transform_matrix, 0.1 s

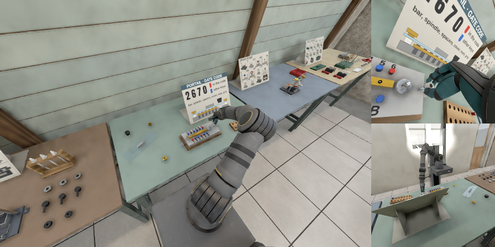R 458 -374 91, 0 0 -100, 87 -50 0, 11, tips 12 25 104, 20 48 105, 5 50 105. Base. Camera 8 119 763, 59 -33 -74, -49 -87 0
matrix: 0.500 0.866 0.000 0.458 0.866 -0.500 -0.002 -0.374 -0.002 0.000 -1.000 0.091; gripper: 0.011; thumb: 0.012 0.025 0.104; index: 0.020 0.048 0.105; middle: 0.005 0.050 0.105
base: 0.000 0.000 0.000

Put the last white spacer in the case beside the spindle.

matrix: 0.500 0.866 0.000 0.459 0.866 -0.500 -0.002 -0.373 -0.002 0.000 -1.000 0.089; gripper: 0.000; thumb: 0.014 0.032 0.103; index: 0.020 0.044 0.103; middle: 0.005 0.047 0.104
